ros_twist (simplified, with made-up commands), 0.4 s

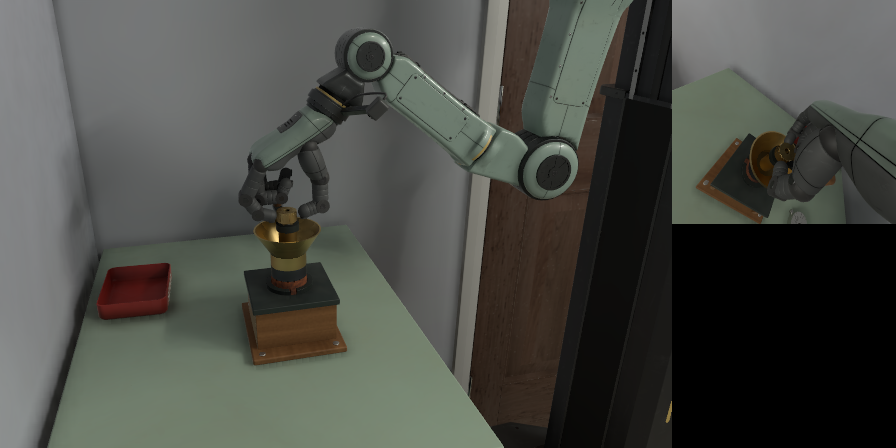R 552 -12 185, 0 0 -100, 100 -2 0, 18, tips 23 29 129, 23 80 131, 8 52 90, -13 48 80. Camera 704 761 504, -26 -89 -38, -96 28 0

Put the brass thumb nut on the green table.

twist: {linear: {x: 0.000, y: 0.000, z: -0.001}, angular: {x: 0.00, y: 0.00, z: 0.00}}
gripper: {position: 0.012}
thumb: {thumb_x: 0.000, thumb_y: 0.006, thumb_z: 0.000}
index: {index_x: 0.002, index_y: -0.004, index_z: -0.001}
middle: {middle_x: 0.000, middle_y: 0.000, middle_z: 0.000}
ring: {ring_x: 0.000, ring_y: 0.000, ring_z: 0.000}
